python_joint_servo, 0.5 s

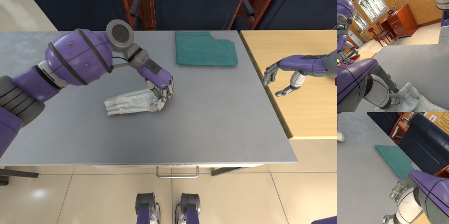R joints 16 111 -7 117 -86 23 -174, 467 -342 852, 0 -1 -100, 91 41 -1, 37, tips 15 21 124, 21 72 125, 4 73 125, -12 72 121. L joints 92 32 -65 89 106 -78 -69, 464 21 799, -6 -13 -99, 44 89 -14, 1, tips 15 -36 125, 22 -53 126, 3 -51 127, -13 -48 122. Torso joints 328. Base. Head 0 60. Camera 180 0 1191, 50 0 -87, 0 -100 0
right.servo_j([0.288, 1.946, -0.120, 2.049, -1.503, 0.400, -3.029])
right.gripper.move(0.037)
right.move_thumb(0.015, 0.021, 0.124)
right.move_index(0.021, 0.072, 0.125)
right.move_middle(0.004, 0.073, 0.125)
right.move_ring(-0.012, 0.072, 0.121)
left.servo_j([1.610, 0.555, -1.138, 1.545, 1.845, -1.364, -1.209])
left.gripper.move(0.001)
left.move_thumb(0.015, -0.036, 0.125)
left.move_index(0.022, -0.053, 0.126)
left.move_middle(0.003, -0.051, 0.127)
left.move_ring(-0.013, -0.048, 0.122)
torso.move(0.328)
base.move(0.000, 0.000, 0.000)
head.move(-0.001, 1.049)

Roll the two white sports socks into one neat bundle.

right.move_thumb(0.015, 0.020, 0.124)
right.move_index(0.021, 0.073, 0.125)
left.servo_j([1.587, 0.580, -1.105, 1.548, 1.884, -1.349, -1.208])
left.gripper.move(0.000)
left.move_thumb(0.022, -0.082, 0.097)
left.move_index(0.018, -0.024, 0.111)
left.move_middle(0.005, -0.035, 0.117)
head.move(-0.001, 1.047)
